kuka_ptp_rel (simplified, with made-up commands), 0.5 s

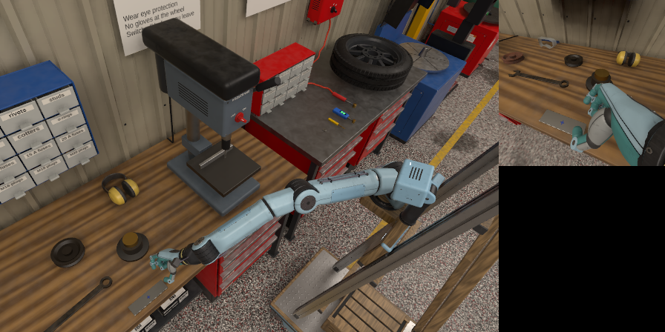R joints -60 80 24 35 106 -35 -64, 616 794 109, -3 56 -83, 100 5 0, 33, tips 15 14 109, 16 80 110, 6 44 74, -10 40 66, -21 39 60. Torso joints 779. Camera 98 1005 1312, 41 -52 -75, -72 -69 9

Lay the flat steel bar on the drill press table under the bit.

PTP_REL {A1 0.98, A2 -0.64, A3 3.84, A4 2.69, A5 -6.11, A6 -1.30, A7 3.45}
SET_torso({t1 -44.2})
